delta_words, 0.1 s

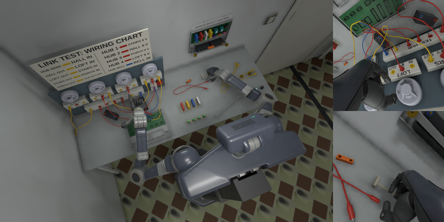R 295 1415 810, 0 100 -1, -35 0 94, 10, tips 18 29 107, 18 65 108, 7 43 75, -10 40 66, -21 39 60. L -247 1148 528, -45 0 89, -23 -97 -11, 16, tips 15 -25 125, 15 -69 125, 6 -44 74, -10 -40 66, -22 -39 60. Base. Camera 1474, -3 93 36, 100 3 0

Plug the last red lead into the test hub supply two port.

R down 12 tipaway 0 open 1t500499500i500499500m500500500r500500500l500500500 L right 0 tipaway 0 open 1t500501500i500500500m500500500r500500500l500500500 B500500500
